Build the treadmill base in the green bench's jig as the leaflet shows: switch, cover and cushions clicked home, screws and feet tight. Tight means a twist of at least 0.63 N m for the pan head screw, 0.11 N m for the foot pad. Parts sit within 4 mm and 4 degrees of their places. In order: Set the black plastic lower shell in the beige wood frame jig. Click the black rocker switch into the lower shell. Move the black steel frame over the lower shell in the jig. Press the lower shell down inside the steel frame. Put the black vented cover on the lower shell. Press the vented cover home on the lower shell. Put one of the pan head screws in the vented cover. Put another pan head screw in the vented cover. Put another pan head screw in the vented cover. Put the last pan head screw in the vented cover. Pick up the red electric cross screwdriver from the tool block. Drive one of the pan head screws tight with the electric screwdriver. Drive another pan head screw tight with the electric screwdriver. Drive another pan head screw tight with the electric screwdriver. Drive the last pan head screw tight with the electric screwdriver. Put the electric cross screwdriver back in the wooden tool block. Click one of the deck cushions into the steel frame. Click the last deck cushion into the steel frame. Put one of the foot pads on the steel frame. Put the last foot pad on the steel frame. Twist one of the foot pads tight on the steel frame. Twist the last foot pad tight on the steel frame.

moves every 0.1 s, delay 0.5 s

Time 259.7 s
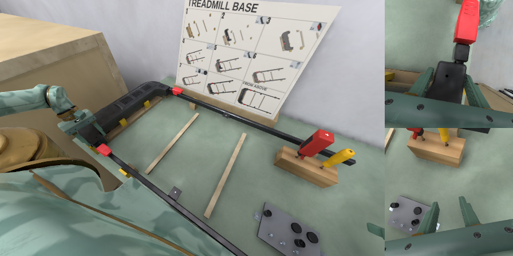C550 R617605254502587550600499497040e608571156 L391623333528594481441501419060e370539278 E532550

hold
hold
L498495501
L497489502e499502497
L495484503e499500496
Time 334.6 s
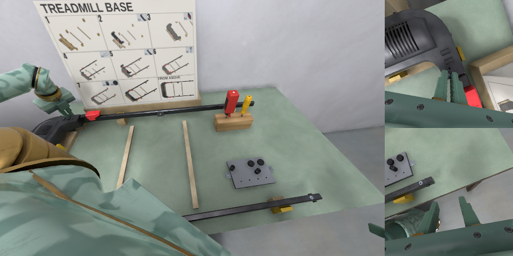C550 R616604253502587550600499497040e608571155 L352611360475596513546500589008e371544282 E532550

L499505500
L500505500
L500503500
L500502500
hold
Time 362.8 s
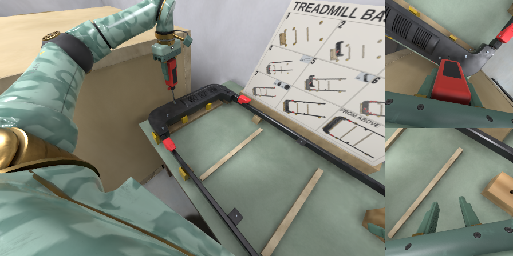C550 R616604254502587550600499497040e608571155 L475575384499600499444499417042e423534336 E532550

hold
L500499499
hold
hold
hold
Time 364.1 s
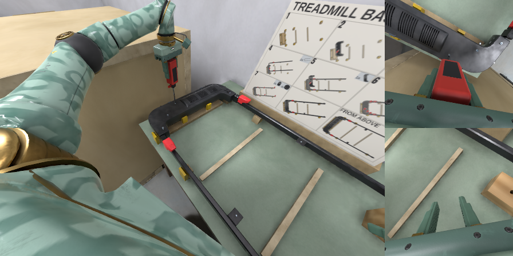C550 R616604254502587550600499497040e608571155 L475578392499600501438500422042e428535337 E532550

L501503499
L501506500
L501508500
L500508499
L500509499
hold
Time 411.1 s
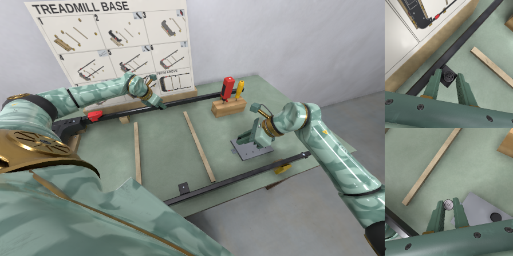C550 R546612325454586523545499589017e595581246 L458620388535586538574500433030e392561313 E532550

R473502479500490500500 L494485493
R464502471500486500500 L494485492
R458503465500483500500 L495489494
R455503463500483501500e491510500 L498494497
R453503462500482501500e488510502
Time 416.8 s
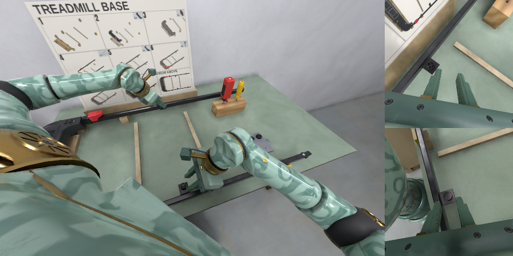C550 R496613284451587489477499597030e581586252 L462607375538586534566500425030e386550311 E532550

R541499527502499491500
R531499520502499493500e506485503
R521499513502499495500
R510499506501500497500
hold
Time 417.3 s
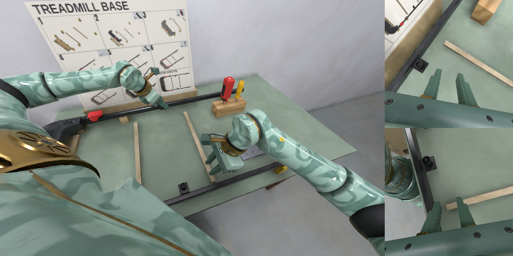C550 R516613297465593492475499597030e589576254 L466604370540586531561500421030e386548311 E532550

hold
hold
hold
hold
R499499499
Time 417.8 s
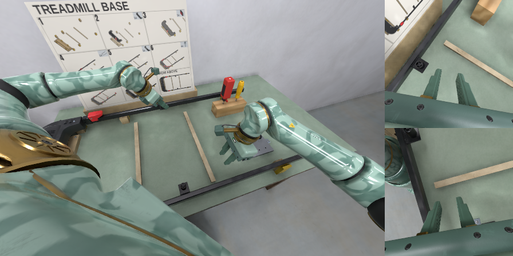C550 R528613305474596494473499596030e592568256 L466605371540586531561500421030e386548311 E532550

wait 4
B504499500
B509497500
B515496501
B519494501
B522493500
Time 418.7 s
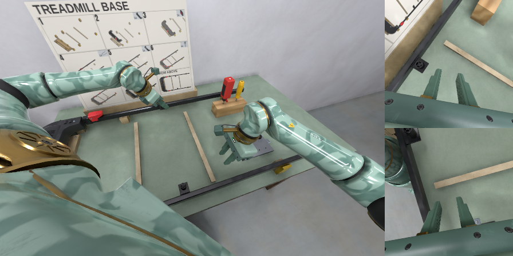C550 R528612305474596494473499596030e592568256 L466605371540586531561500421030e386548311 E532550

B524492500
B526492500
R500500500 B527492501
B526492501
B524492501
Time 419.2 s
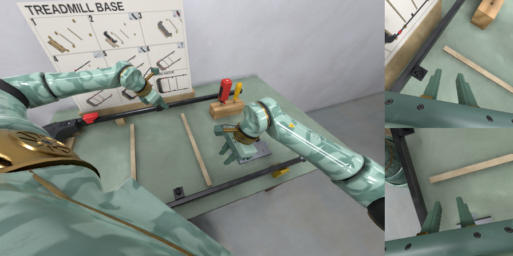C550 R528612305474596494473499596030e591568255 L466605370540586531561500421030e385548310 E532550

B522493500
B519495500
B514496500
B509497500
hold
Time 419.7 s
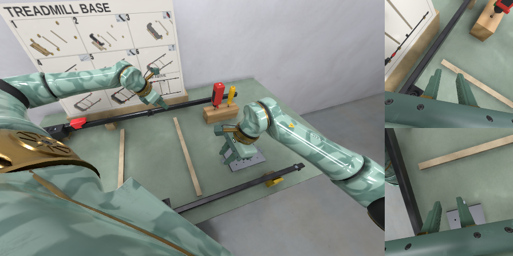C550 R528612305474596494474499596030e591568255 L466605370540586531561500421030e385548310 E532550

hold
hold
hold
hold
R507502504501498499500
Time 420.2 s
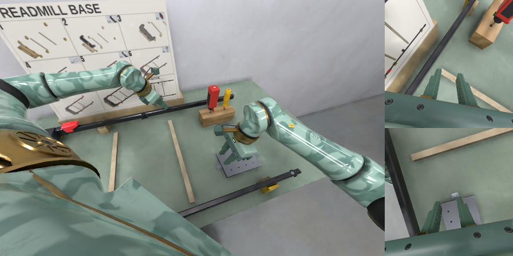C550 R528612305474596494473499596030e592568256 L466605370540586531561500421030e386548310 E532550

R515506510501496497500
R527511518502493494500
R537516524504490492500
R545518529505489490500
R547519530505489490510
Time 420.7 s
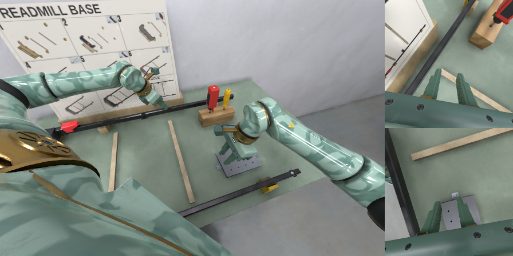C550 R528612305474596494473499596030e592568256 L466605371540586531561500421030e386548311 E532550

R546518530504489490500e493495506
R543517528504489491507
R533514521503492492500
R523509514503495494500
R511504507
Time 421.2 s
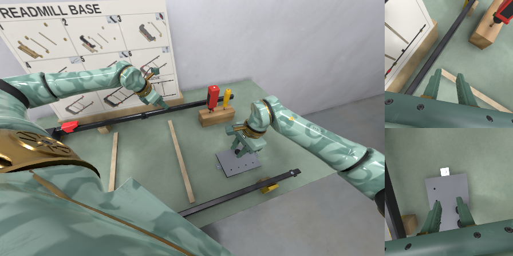C550 R545620317487599496459498591030e592563258 L466605371540586531561500421030e386548311 E532550

R503501502501499499500
hold
hold
R500504500
R500510500
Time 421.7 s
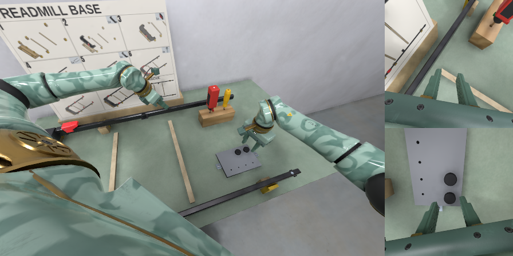C550 R562627328500600500446500584042e589561261 L466605371540586531561500421030e386548311 E532550

R500516500
R500518500
R500515500
R500510500
R500505500
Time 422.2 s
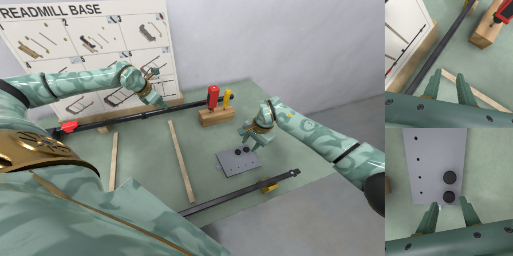C550 R563629328500600500445500584042e588562261 L466605371540586531561500421030e386548311 E532550

hold
hold
R500499499500500500460
R500499499500500500460
R500499499500500500469
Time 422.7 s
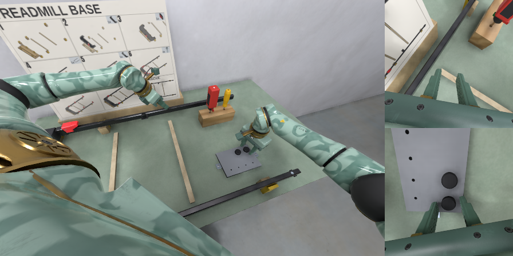C550 R563636329500600500445500584042e586566261 L466605371540586531561500421030e386548311 E532550

hold
hold
hold
hold
hold
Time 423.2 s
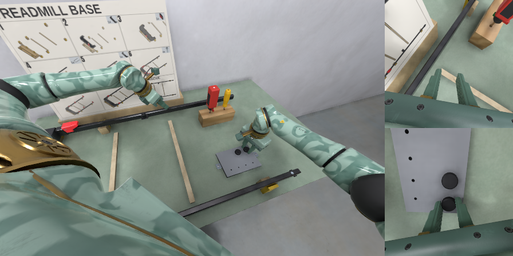C550 R563636328500600500445500584026e586566261 L466605371540586531561500421030e386548311 E532550

R500499500
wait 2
R500496500 L507501496500502501500
R501492500 L516504491500506503500
R501488500 L528507484499510505500
R501486499 L538510479499514507500
R504488495 L546512475499517509500
R509490490 L549513473499518509500
R516487481 L550512472499518509500
R522482474500499500500e534493476 L550512472500518509500
R526479468e537492471 L549512472500518509500
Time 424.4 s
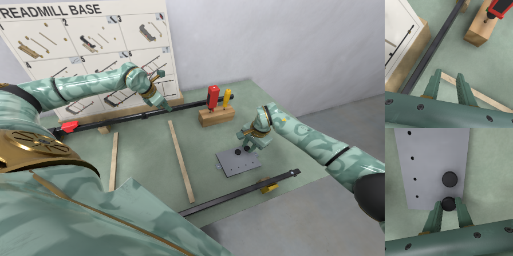C550 R563633328500600500446500584026e587564261 L472606367539588527555502416030e390555313 E532550

R529477465 L549513472499518509500
R530476464 L548512473499518509500
R530477464 L549512473499518509507
R529478466 L549512473499518509500e559491514
R526480469 L549512474499518509512e560487510
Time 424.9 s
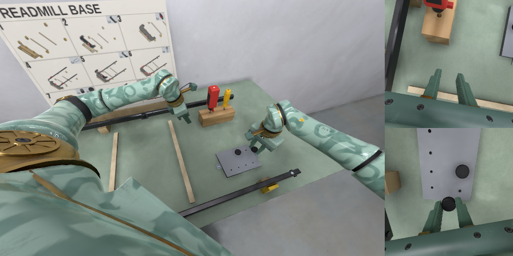C550 R568627323501600501445500584026e597561255 L494613355532593516529506404030e411570324 E532550

R519485477 L548511475500518509500e561485505
R512490485 L548511474499518508500e563489498
R506495492500500500500 L546511475499517508500
L542510478499515507500
L532507483500512505500
